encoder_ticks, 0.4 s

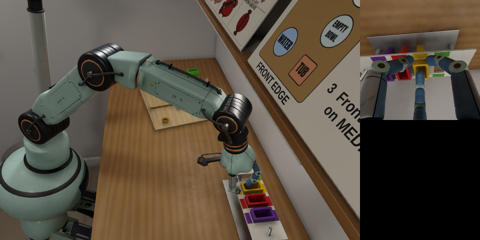R joints 32 32 62 12 67 -90, 553 -312 128, 20 -1 -98, 57 82 11, 27, tips 0 -21 147, 18 10 146, -20 11 147. Torso joints 177. Base. Camera 319 -798 756, 10 78 -62, 99 -13 0
2416,2416,2749,2190,2810,1024,27,0,-21,147,18,10,146,-20,11,147,177,0,0,2048

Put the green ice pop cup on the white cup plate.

2384,2291,2919,2189,2757,1029,26,0,-21,147,18,10,146,-19,11,147,177,0,0,2048
